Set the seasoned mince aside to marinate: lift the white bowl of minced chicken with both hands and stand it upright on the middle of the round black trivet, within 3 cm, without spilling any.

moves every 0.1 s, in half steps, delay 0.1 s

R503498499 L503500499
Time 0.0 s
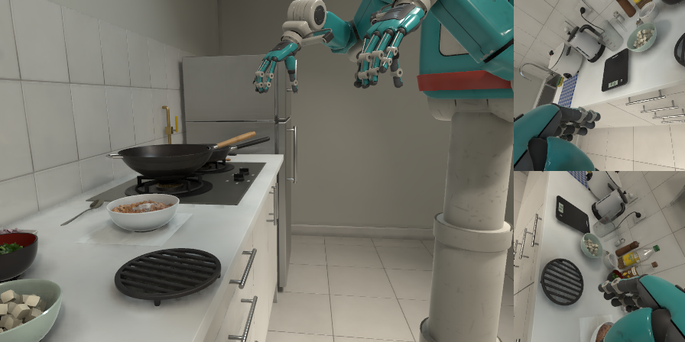C512 R509499425500600500420500440063t510492581i514569582m503570583r492570580l481569568e561470473 L537499364500600500580500560063t510508581i514431582m503430583r492430580l481431568e591497360

hold
Lr500507501l500501501
Li501500500m501500500r500528496l501516505
L506498499i502500500r501541478l504536497
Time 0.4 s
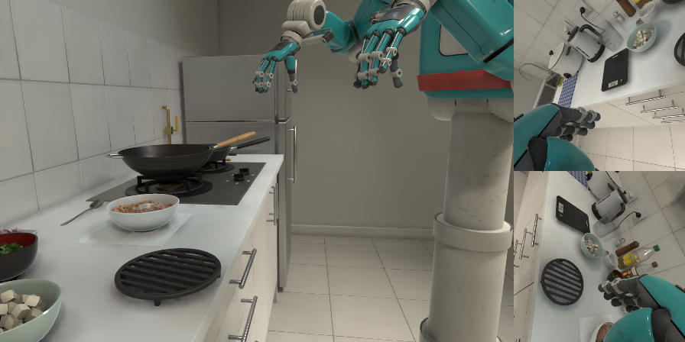C512 R509499425500600500420500440063t510492581i514569582m503570583r492570580l481569568e561470473 L537499364500600500580500560063t510508581i514431582m503430583r492432581l481432568e591497360

Lm501500500r502533465l505540478
Lr501514472l503524470
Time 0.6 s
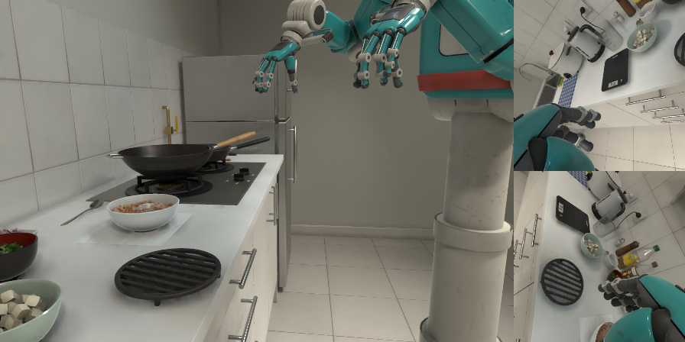C512 R509499425500600500420500440063t510492581i514569582m503570583r492570580l481569568e561470473 L537499364500600500580500560063t510508581i515431582m503430583r492460574l483451572e591497360

Ll501506477
Ll500500491
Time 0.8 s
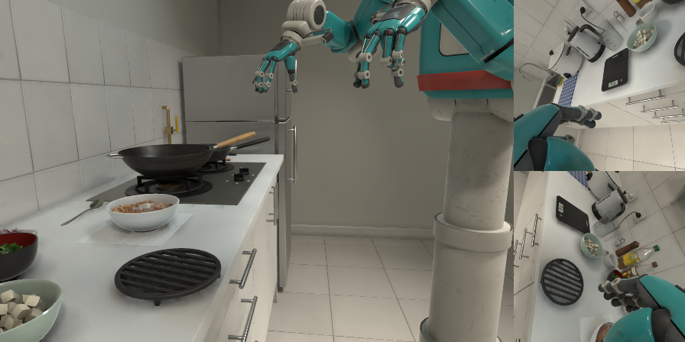C512 R509499425500600500420500440063t510492581i514569582m503570583r492570580l481569568e561470473 L537499363500600500580500560063t510508581i516431582m504430583r493474549l486475550e591497360

Lr500500498
Ll500500499
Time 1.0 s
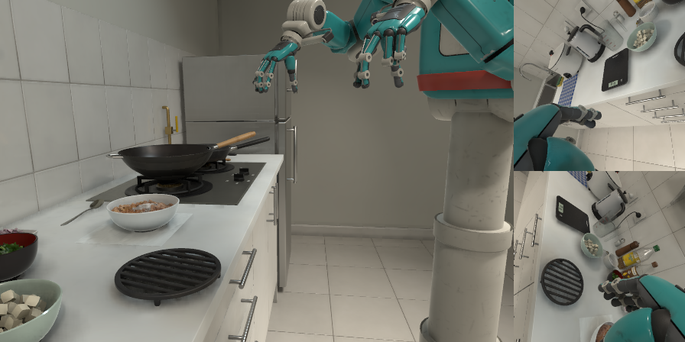C512 R509499425500600500420500440063t510492581i514569582m503570583r492570580l481569568e561470473 L537499363500600500580500560063t510508581i516431582m504430583r493474546l486475541e591497360

Rr500493501l500499501
Ri501500500m501500500r500472496l501484505 Lr500500499l501500499
Ri502500500r501461481l504464497 Lr500500499
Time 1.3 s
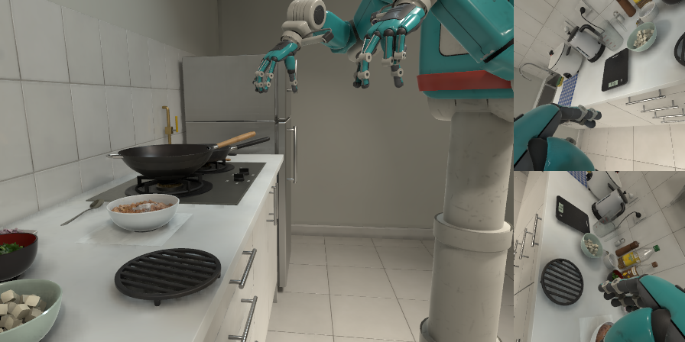C512 R509499425500600500420500440063t510492581i514569582m503570583r492568581l481568568e561470473 L537499363500600500580500560063t510508581i516431582m504430583r493474545l486475541e591497360

Rm501500500r502468465l505460478 Lr500500499l500500499
Rm501500500r502485469l503476470
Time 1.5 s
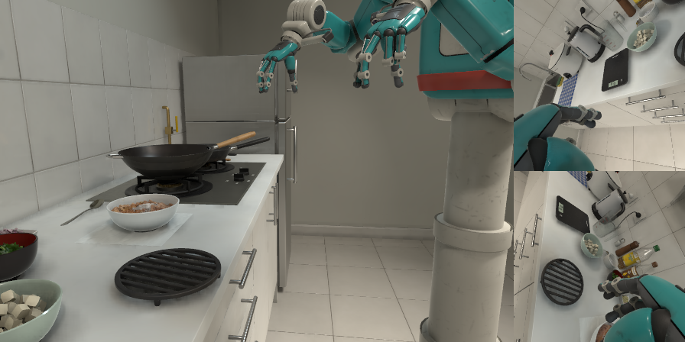C512 R509499425500600500420500440063t510492581i515569582m503570583r492541575l483549572e561470473 L537499363500600500580500560063t510508581i516431582m504430583r493474545l486475540e591497360

Rl501494476
Rr500500495l500500491
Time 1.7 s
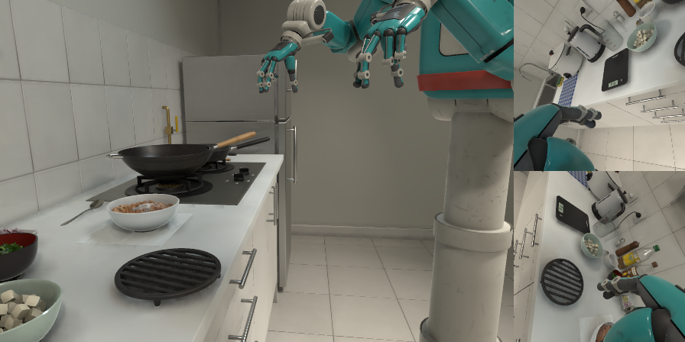C512 R509499425500600500420500440063t510492581i516569582m504570583r493527549l486525550e561470473 L537499363500600500580500560063t510508581i516431582m504430583r493474544l486475540e591497360

hold
R506502499l500500498 L503502499
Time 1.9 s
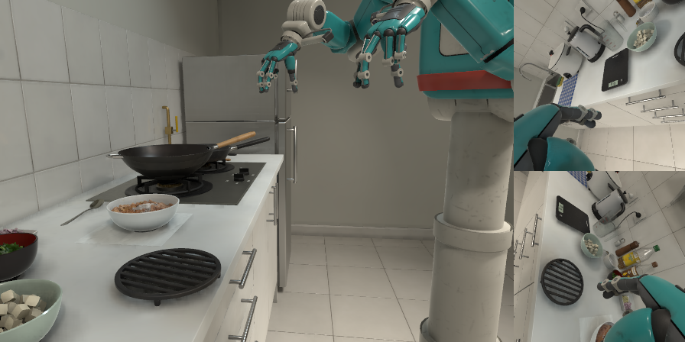C512 R509499425500600500420500440063t510492581i516569582m504570583r494526544l486525541e561470473 L537499363500600500580500560063t510508581i516431582m504430583r493474544l486475540e591497360

R506510499e502516497 L503510499e495508487
R503520499e501532496 L503520499e491518477
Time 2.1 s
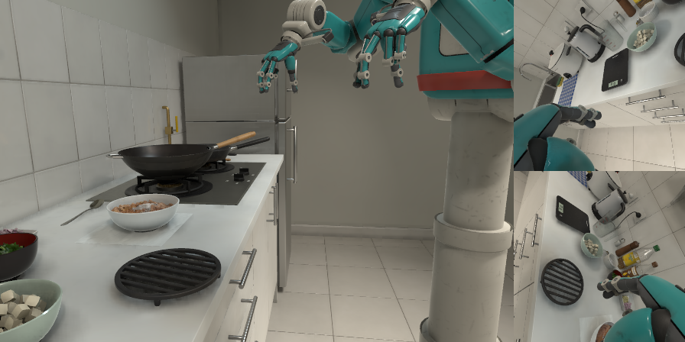C512 R509499425500600500420500440063t510492581i516569582m504570583r493527544l486525541e561470473 L537499363500600500580500560063t510508581i516431582m504430583r493474544l486475540e591497360

R503528499e501542496 L503528499e492528480
R503538499e502546497 L503538499e495536489
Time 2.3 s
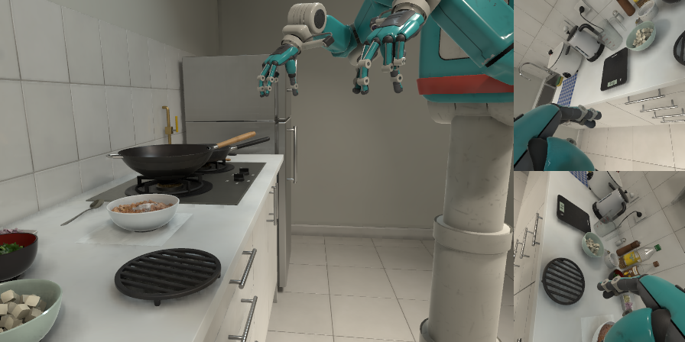C512 R509501425500600500420500440063t510492581i516569582m504570583r493527544l486525539e562473472 L537501364500600500580500560063t510508581i516431582m504430583r493474544l486475540e590499358

R503546499e503550495 L504548501e502542497
R503550499e504550493 L504552501e507544500
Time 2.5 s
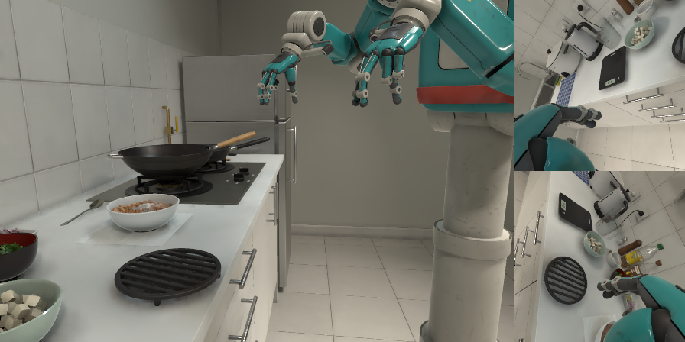C512 R509506425500600500420500440063t510492581i516569582m504570583r493527544l486525539e562478472 L537505363500600500580500560063t510508581i516431582m504430583r493474544l486475540e590502356

R504546501e503546495 L504546501e504542501
R506542499e501544498 L504540498e499540502
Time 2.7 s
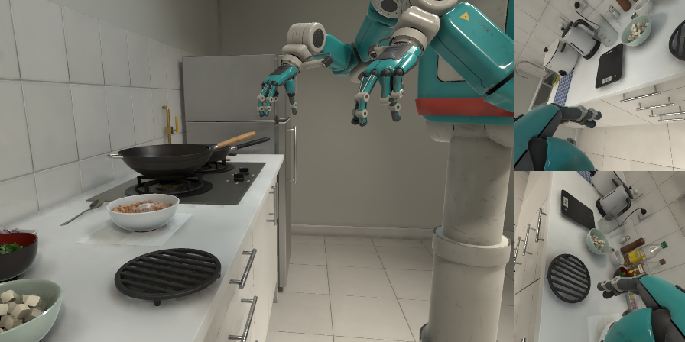C512 R509511425500600500420500440063t510492581i516569582m504570583r493527544l486525539e563483471 L537511364500600500580500560063t510508581i516431582m504430583r493474544l486475540e591507356

R504536498e498542499 L504536498e494540501
R503536499e498544499 L503538499e496540499
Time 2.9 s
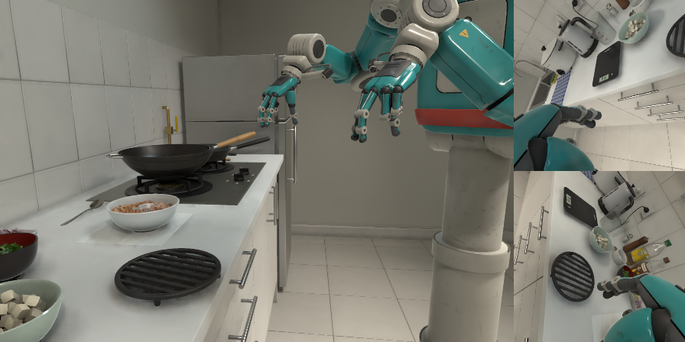C512 R510516425500600500420500440063t510492581i516569582m504570583r493527544l486525539e563488471 L537516363500600500580500560063t510508581i516431582m504430583r493474544l486475540e591512356

R503540499e499544497 L503540499e497542501
R503544499e499546497 L503542499e499542502
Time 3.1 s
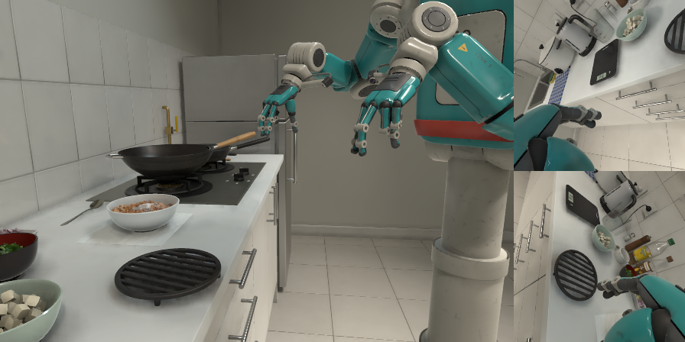C512 R509520425500600500420500440063t510492581i516569582m504570583r493527544l486525539e563493471 L537520363500600500580500560063t510508581i516431582m504430583r493474544l486475540e591516356

R503540499e499544497 L504540501e497542501
R503540499e499544497 L504542501e497542501
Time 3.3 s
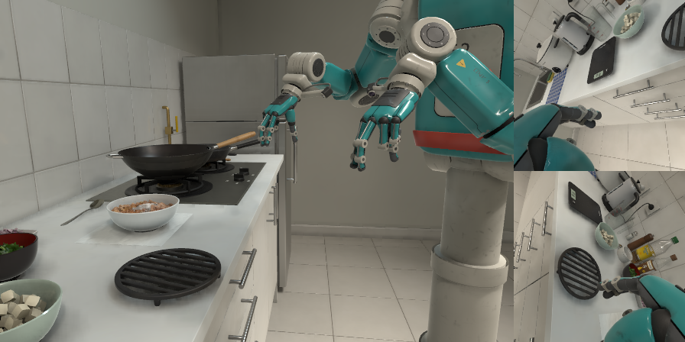C512 R509525425500600500420500440063t510492581i516569582m504570583r493527544l486525539e563498470 L537525363500600500580500560063t510508581i516431582m504430583r493474544l486475540e591521356

R503538499e499544497 L503540499e497542501
R504540501e499544497 L503540499e497542501
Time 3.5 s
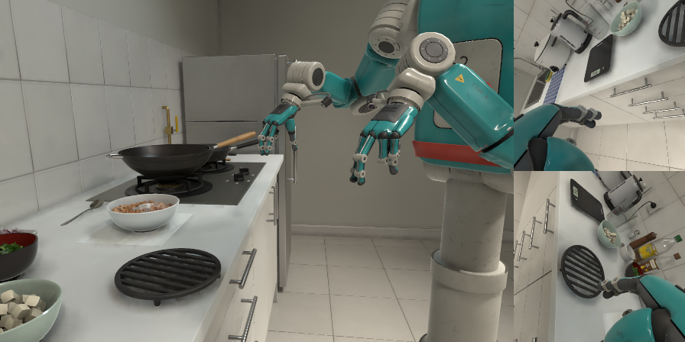C512 R509529425500600500420500440063t510492581i516569582m504570583r493527544l486525539e563503470 L537529364500600500580500560063t510508581i516431582m504430583r493474544l486475540e591525356

R504540501e501544498 L503540499e497542501
R503540499e499544497 L503540499e499542502
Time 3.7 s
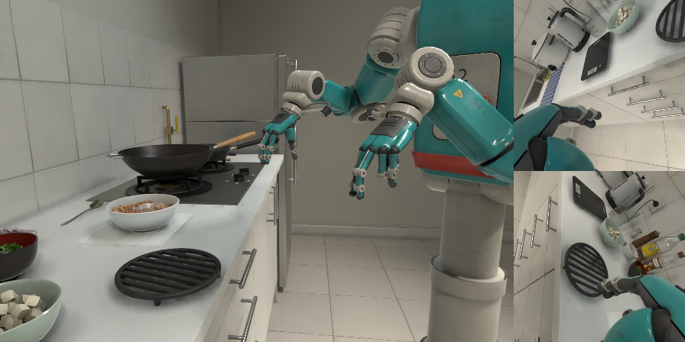C512 R509534425500600500420500440063t510492581i516569582m504570583r493527544l486525539e563507470 L537534364500600500580500560063t510508581i516431582m504430583r493474544l486475540e591530356

R504540498e499542497 L503540499e499542502
R504538498e499542497 L503538499e498542503
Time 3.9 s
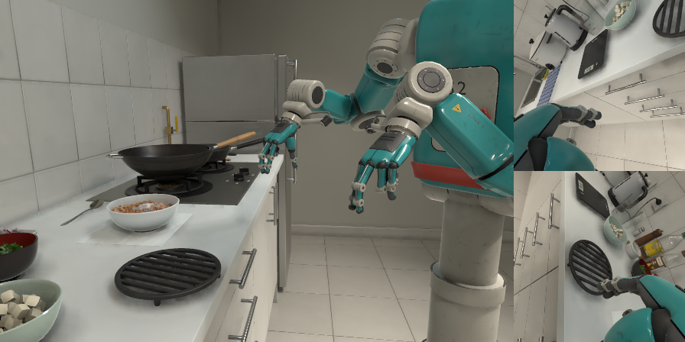C512 R509538425500600500420500440063t510492581i516569582m504570583r493527544l486525539e564512469 L537538364500600500580500560063t510508581i516431582m504430583r493474544l486475540e591534356

R503538499e499542497 L504538498e498542503
R503540499e499544497 L503540499e501542503
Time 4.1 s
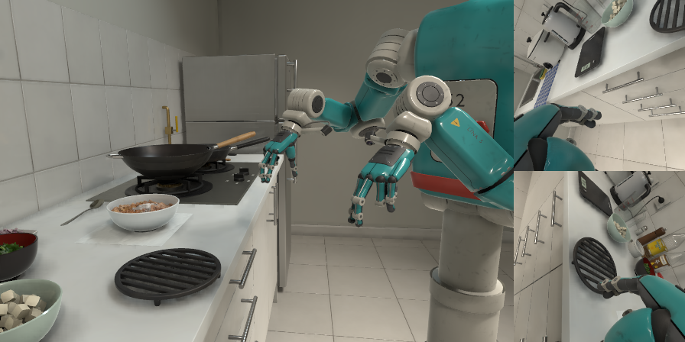C512 R510543425500600500420500440063t510492581i516569582m504570583r493527544l486525539e564517469 L537543364500600500580500560063t510508581i516431582m504430583r493474544l486475540e591539356

R503538499e499542497 L503540499e498542503
R503536499e499542497 L503538499e498542503
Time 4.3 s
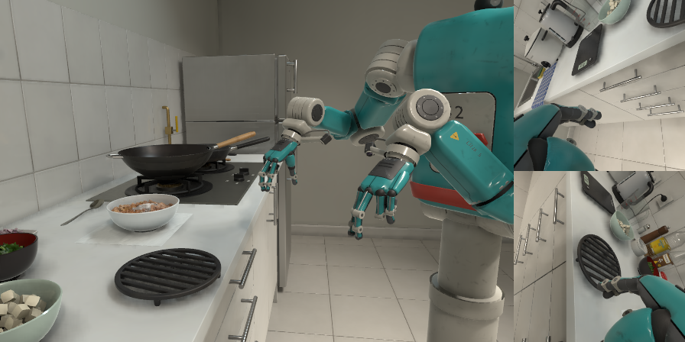C512 R509547425500600500420500440063t510492581i516569582m504570583r493527544l486525539e564522469 L537547363500600500580500560063t510508581i516431582m504430583r493474544l486475540e591543357

R503532499e498542499 L503534499e495540504
R503524499e496538499 L504524501e491536503
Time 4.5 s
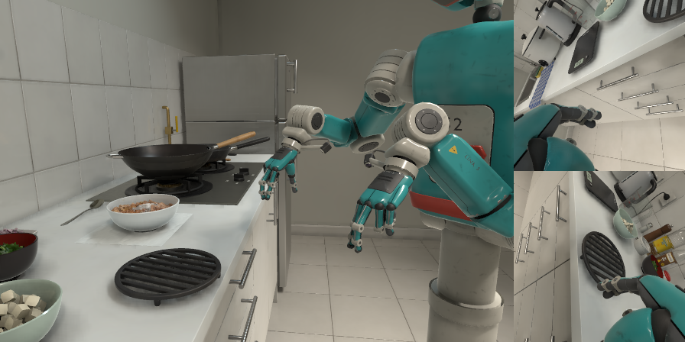C512 R509551425500600500420500440063t510492581i516569582m504570583r493527544l486525539e564526469 L537551363500600500580500560063t510508581i516431582m504430583r493474544l486475540e591548357

R504514501e498524499 L504514501e492524502
hold
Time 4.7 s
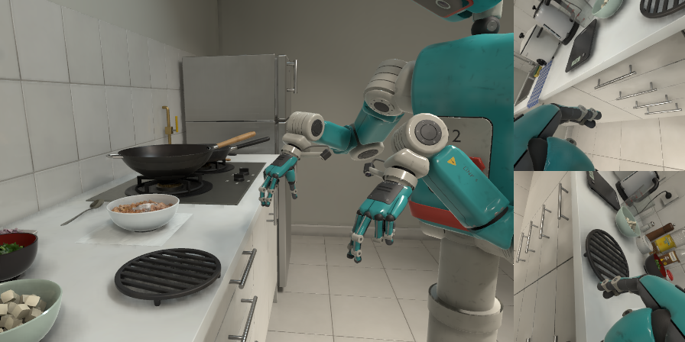C512 R509554425500600500420500440063t510492581i516569582m504570583r493527544l486525539e564530469 L537554363500600500580500560063t510508581i516431582m504430583r493474544l486475540e590552357

hold
R483500508501508506500t500503501i500498501m500498500 L502500501499506504500t500497501i500502501m500502500
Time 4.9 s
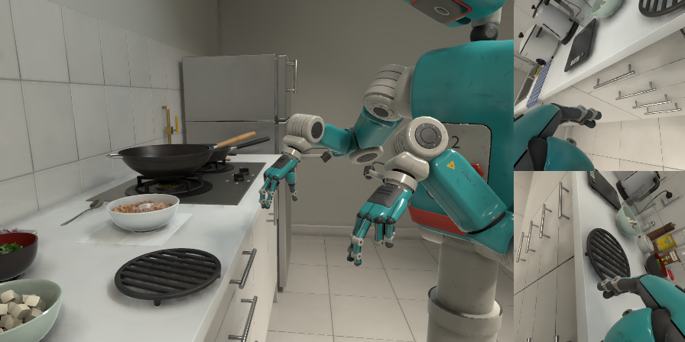C512 R509555425500600500420500440063t510492581i516569582m504570583r493527544l486525539e564532469 L537555364500600500580500560063t510508581i516431582m504430583r493474544l486475540e589553357

R458500515502518508500t500514501i500486501m500488500 L499502504500512510500t500486501i500514501m500512500
R437498522503528514500m500488500 L499502509499516512500
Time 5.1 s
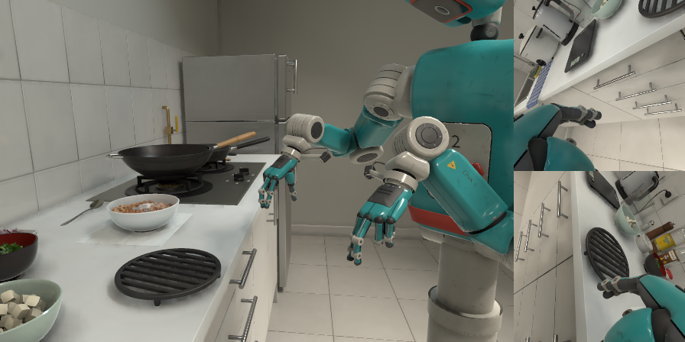C512 R508555426499600500419499442063t510493581i516569582m504569583r493527544l486525539e563532468 L537555364499600500581501558063t510507581i516431582m504431583r493474544l486475540e590553357

R424496526503532517500t500507500i500494500m500496500 L498502511499516512500t500494500i500504500m500501500
R421494528503534517500t500510500i499498500m500495500r500500499 L497502512501516513500t500490500i499502500m500505500r500500499l500499499
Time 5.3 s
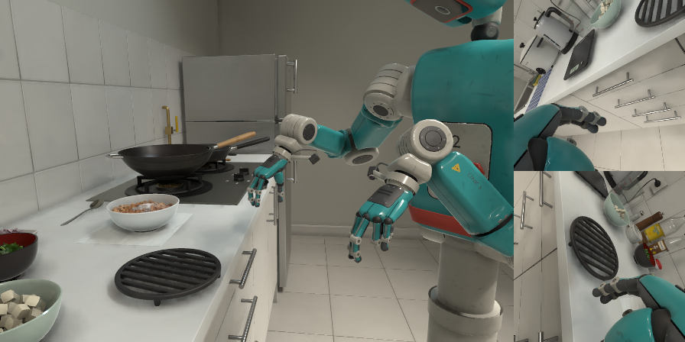C512 R501555428494600502413496450045t510503583i516557584m504560583r493527544l486525539e560533468 L537555365495600500584505554046t510497583i516443584m504440583r493474544l486475540e592554356

R421494528503534517500t500501500i500499500m500497500 L495502514501516513500t500499500i500501500m500504500
R423494528502534518500t501514498i499493499m500491499 L495502514499516512500t501486498i499506500m500509499
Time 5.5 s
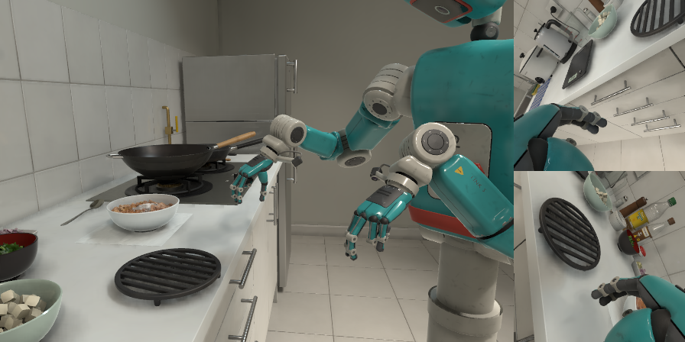C512 R492554431489599504408491461042t510506583i516557583m504559583r493527544l486525539e555534466 L536555366490600501587508549043t510494583i516442584m504439583r493474544l486474539e593554356

R427496526502534518500t500497499i500500499m500499500 L497502512500514510500t500503499i500500499m500501500l501500500
R433496525502534518500 L497502512500514510500i500499499
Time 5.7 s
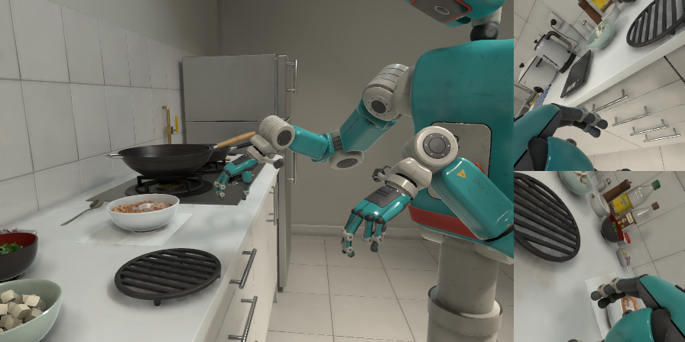C512 R483554434483598506405486473034t510511582i515554583m504555583r493527543l486525539e550534465 L535556368486599501589512543035t510490582i515445583m504445583r493474543l486474539e594554355

R437496522503534517500 L497500512500514510500
R442498521503534517500 L498500511500512510500
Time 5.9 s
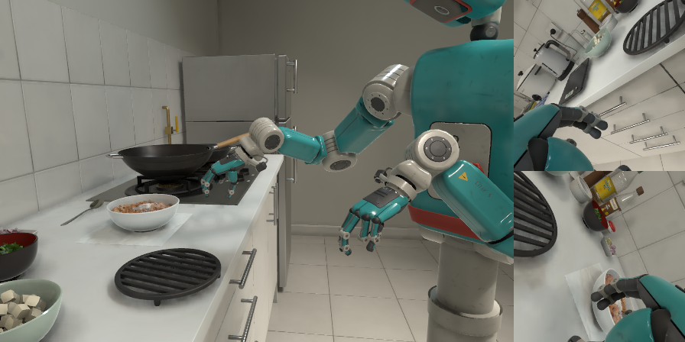C512 R475554437478597510403480485035t510509582i515555583m504555583r493527543l486525539e546535462 L534556369483598502591515539036t510491582i515445583m504445583r493474543l486474539e596555354

R446500519504534519500 L497502508499512509500
R450500517504534519500 L497502508499512509500
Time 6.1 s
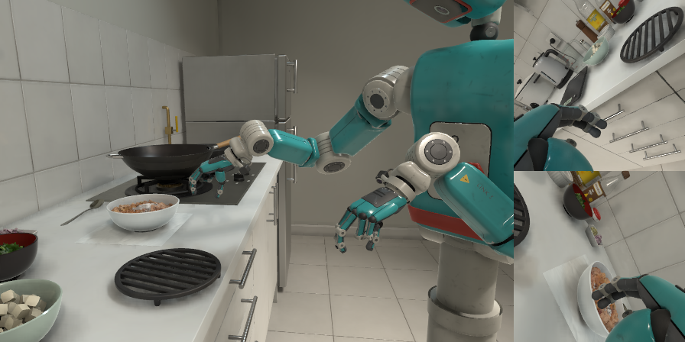C512 R468554439474596514403474498039t510507582i515556582m504556583r493527543l486525539e541536460 L533556370479598503592519534040t510494582i515444583m504444583r493474543l486474539e597555354

R456502516503534517500 L499502509502510508500
R462504513503534517500 L499500509502510508500
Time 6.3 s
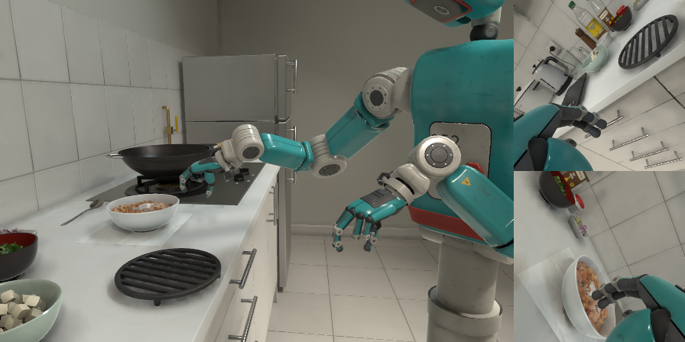C512 R462554441469593519406467509039t510506582i515556582m504556583r493527543l486525539e538537456 L532556371476597504593522530040t510494582i515444583m504444583r493474543l486474539e597555353

R466506511503536517500 L500500507500510507500
R471508511503536517500 L499500504500510507500
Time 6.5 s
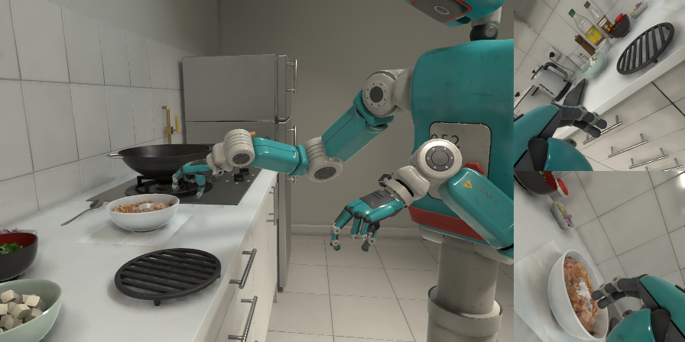C512 R457554443466591524410461521039t510506582i515556582m504556583r493527543l486525539e535539452 L532556372473596505593524527040t510494582i515444583m504444583r493474543l486474539e598555352

R477508509503534517500 L501500503500510507500
R484508506502528516500 L501500503500508507500
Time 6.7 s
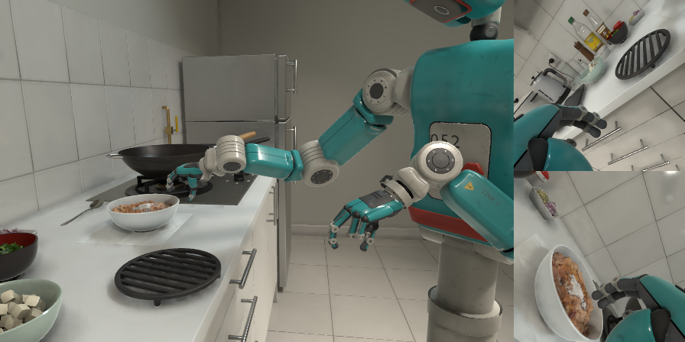C512 R454555445465589530416456532039t510506582i515556582m504556583r493527543l486525539e532540447 L532556373471596506594527523040t510494582i515444582m504444583r493474543l486474539e599555351

R491506503501520513500 L503500502499506504500
R497502501503512507500 L503500502
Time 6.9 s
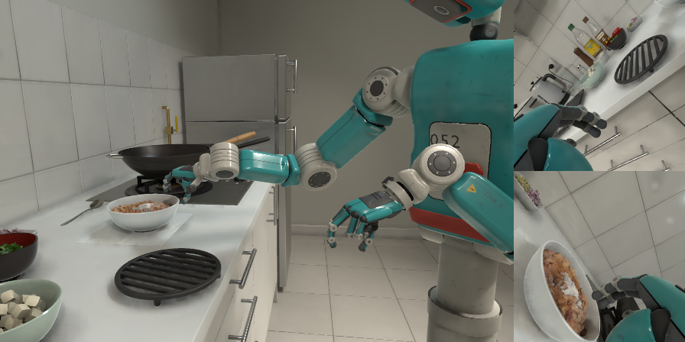C512 R451556445463586534423451541039t510506582i515556582m504556583r493527543l486525539e530541442 L531556373469595507594529520040t510494582i515444582m504444583r493474543l486474539e600555350

hold
hold
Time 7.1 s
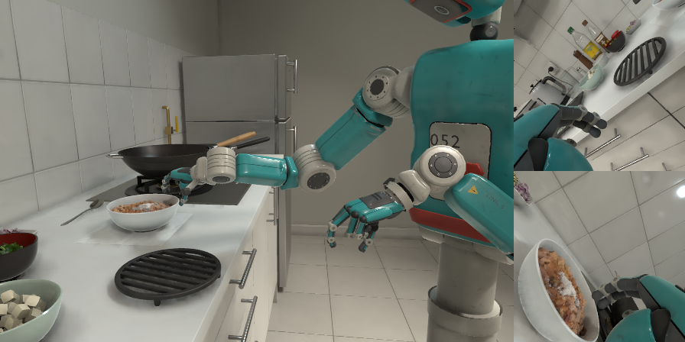C512 R450557445462585537426449544039t510506582i515556582m504556583r493527543l486525539e529541440 L531556373469595507594530519040t510494582i515444582m504444583r493474543l486474539e600555350

hold
hold
hold
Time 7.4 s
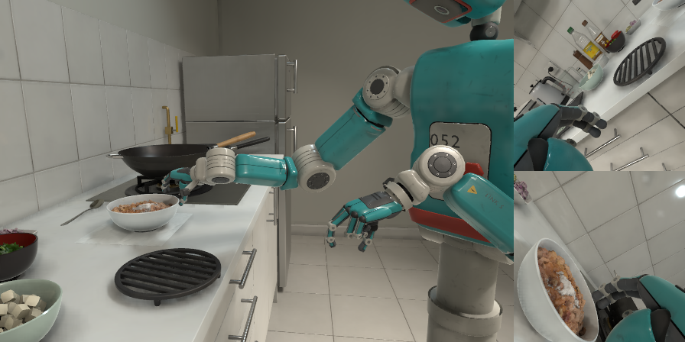C512 R450557445463585537427448544039t510506582i515556582m504556583r493527543l486525539e529541440 L531556373469595507594530519040t510494582i515444583m504444583r493474543l486474539e600555350

R506498502 L506498499
hold
hold
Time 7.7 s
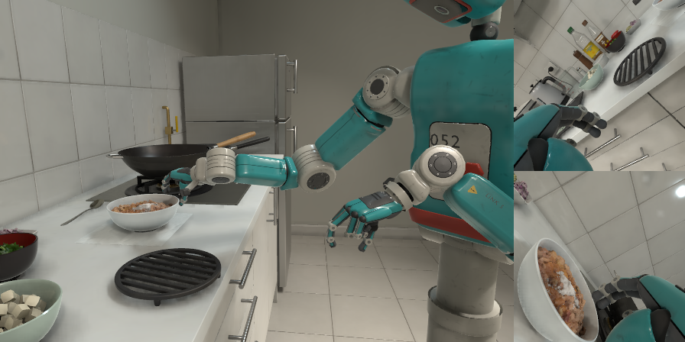C512 R451557446463585537426448544039t510506582i515556582m504556583r493527543l486525539e529541440 L531556373469595507594530519040t510494582i515444582m504444583r493474543l486474539e600555350

L504500498
hold
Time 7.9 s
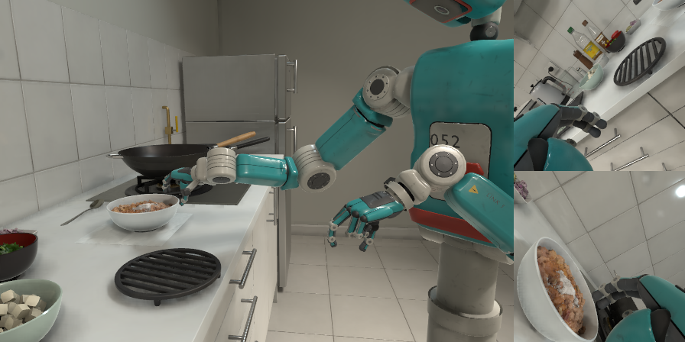C512 R451557446463585537426448544039t510506582i515556582m504556583r493527543l486525539e529541441 L532556373469595507594530519040t510494582i515444582m504444583r493474543l486474539e600555350

Rt500506500i500495500m500495500
R499510502497500501500
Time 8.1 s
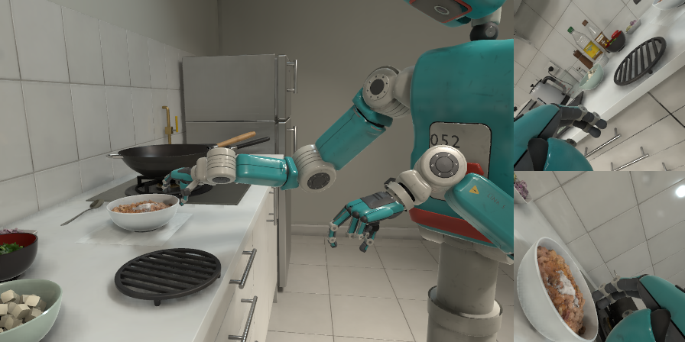C512 R451557446463585537426448544039t510506582i515556582m504556583r493527543l486525539e529541441 L532556373469595507594530519040t510494582i515444582m504444583r493474543l486474539e600555350

R491526503i500495500m500495500
R487534505t500504500i500495500m500495500
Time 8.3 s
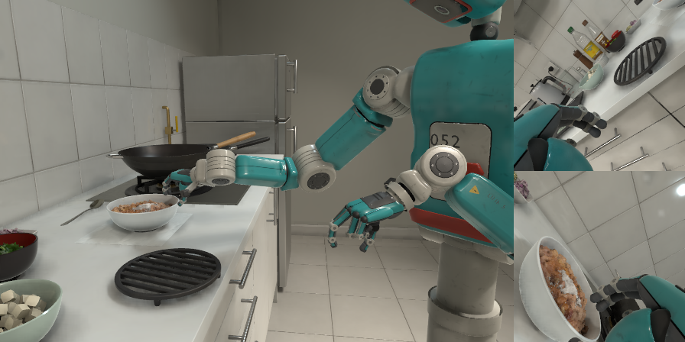C512 R450559446463585536427449545030t510511582i515552583m504552583r493527543l486525539e529541440 L532556373469595507594530519040t510494582i515444582m504444583r493474543l486474539e600555350

R487532505t500504500i500496500m500495500
R491524506i500496500m500495500
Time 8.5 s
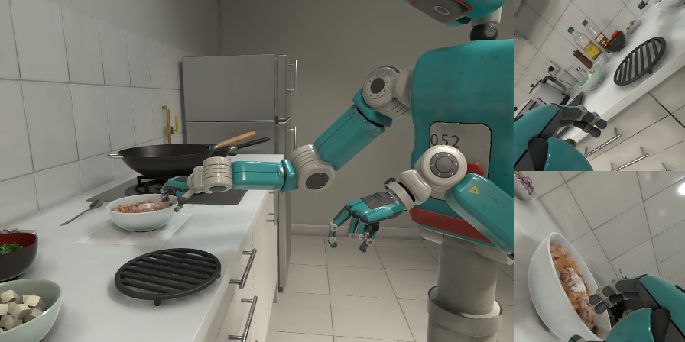C512 R448563447463585536427449545026t510513582i515549583m504549583r493527543l486525539e528541439 L532556373469595507594530519040t510494582i515444583m504444583r493474543l486474539e600555350

R495518504t500503500i500496500m500495500
R499510502t500504500i500496500m500494500
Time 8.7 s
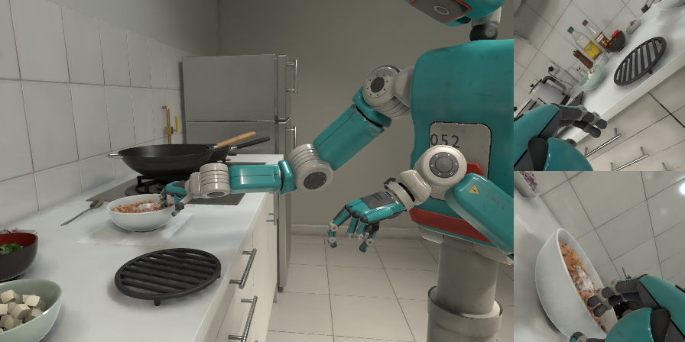C512 R447565447463585536427449545021t510515582i515547583m504545583r493527543l486525539e527540437 L532556373469595507594530519040t510494582i515444582m504444583r493474543l486474539e600555350

R502504501i500496500m500494500
Rt500504500i500496500m500494500
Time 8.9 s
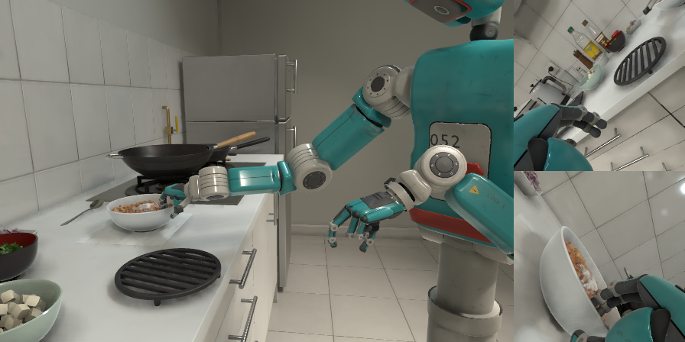C512 R446566447463585536426449545016t510517582i515544583m504542583r493527543l486525539e526540437 L532556373469595507594530519040t510494582i515444583m504444583r493474543l486474539e600555350

Rt500504500i500496500m500494499
R508496498t500504500i500496500m500494499
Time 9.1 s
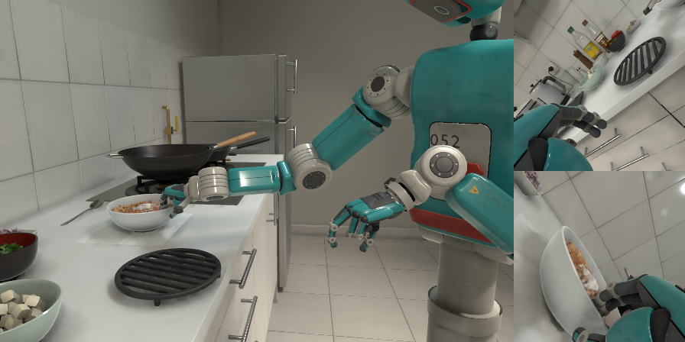C512 R446567447463585536426449545011t510519582i515541583m504539583r493527543l486525539e526540437 L532556373469595507594530519040t510494582i515444583m504444583r493474543l486474539e600555350

R513494495t500504500i500496500m500499499
R522496488t500504500i500495500
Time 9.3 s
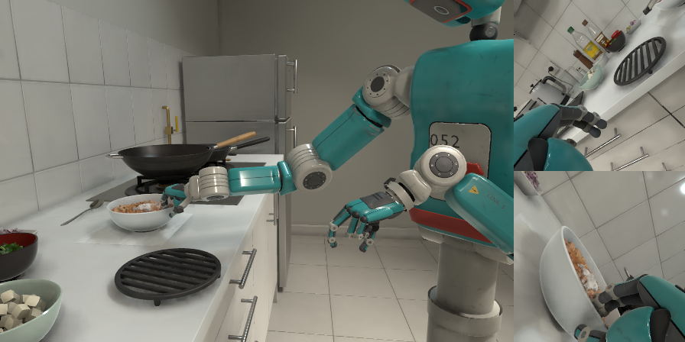C512 R447566447463585536427449545007t510522582i515539583m505538584r493527543l486525539e526540437 L532556373469595507594530519040t510494582i515444582m504444583r493474543l486474539e600555350

R533496484t500504500i500495500
R546496475t500504500i500500499
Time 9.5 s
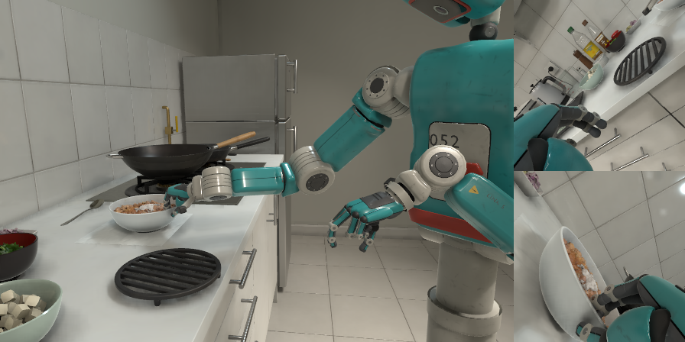C512 R449566446462585536426449545004t510524582i516538583m505539583r493527543l486525539e528541437 L532556373469595507594530519040t510494582i515444582m504444583r493474543l486474539e600555350

R556498468t500504500i500500499
R566498460t500504500i500499499e540524508
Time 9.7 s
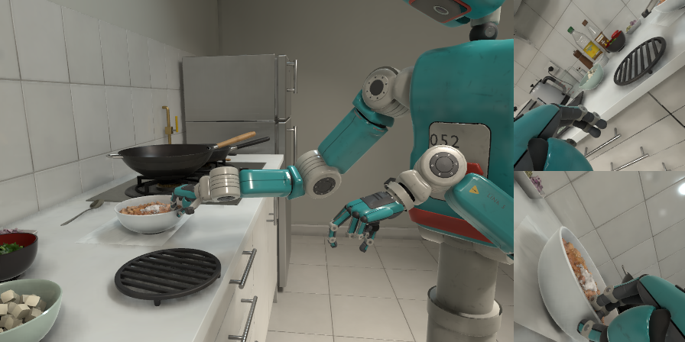C512 R454566443462585536427449545002t510526582i516538583m504539583r493527543l486525539e531544438 L532556373469595507594530519040t510494582i515444582m504444583r493474543l486474539e601555350

R576498455t501513494i498489497m499492496e546524507
R580498453t504525483i496482492m499485491r500500498l501500499e548524501
